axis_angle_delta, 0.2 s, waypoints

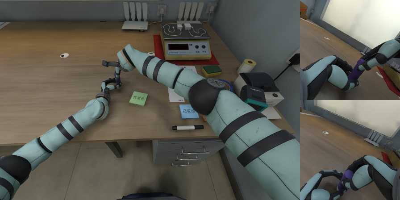R 691 136 86, -3 40 -92, 100 7 0, 18, tips 13 23 104, 18 53 105, 3 54 105. L 690 140 44, 68 -69 -23, -71 -70 0, 18, tips 13 -22 104, 18 -53 105, 3 -54 105. Camera 213 -3 499, 61 -4 -79, -4 -100 1

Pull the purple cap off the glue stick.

right position: 0.0 -0.1 0.3; rotation: -0.08 -0.97 0.24 0.3; gripper: 0.3; thumb: 0.1 1.4 -0.4; index: -0.1 -1.0 -0.3; middle: 0.0 -0.5 -0.2
left position: 0.0 0.0 0.0; rotation: -0.25 -0.59 0.77 0.7; gripper: 0.4; thumb: 0.1 -2.0 -0.7; index: -0.1 1.4 -0.5; middle: 0.0 0.5 -0.2
